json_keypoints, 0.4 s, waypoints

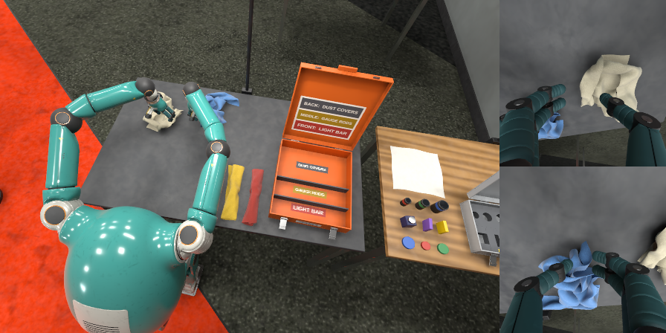R 707 -79 78, 18 0 -98, 4 100 1, 28, tips 0 -23 145, 12 22 146, -12 21 146. L 651 80 127, 20 -1 -98, 25 97 4, 50, tips 0 34 145, 12 -33 146, -12 -33 147. Base. Camera -64 -411 1124, 46 4 -89, 17 -98 5
{"right": {"points": [685.7, -79.2, 196.2, 705.7, -103.1, 77.9, 707.8, -55.5, 78.2], "thumb": [0.0, -23.2, 145.3], "index": [11.5, 21.8, 146.4], "middle": [-11.5, 21.4, 146.1]}, "left": {"points": [627.0, 81.5, 244.4, 660.2, 113.9, 128.4, 642.7, 46.3, 125.5], "thumb": [0.0, 33.9, 145.0], "index": [11.5, -32.9, 146.3], "middle": [-11.5, -33.2, 146.7]}, "base": [0.0, 0.0, 0.000]}

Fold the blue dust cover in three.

{"right": {"points": [689.8, -73.2, 173.3, 705.3, -98.3, 54.5, 717.5, -52.0, 56.0], "thumb": [0.0, -22.6, 145.4], "index": [11.5, 22.1, 146.5], "middle": [-11.5, 21.7, 146.2]}, "left": {"points": [626.9, 81.7, 244.9, 660.2, 114.1, 128.8, 642.7, 46.4, 126.0], "thumb": [0.0, 33.1, 144.9], "index": [11.5, -32.2, 146.2], "middle": [-11.5, -32.6, 146.6]}}
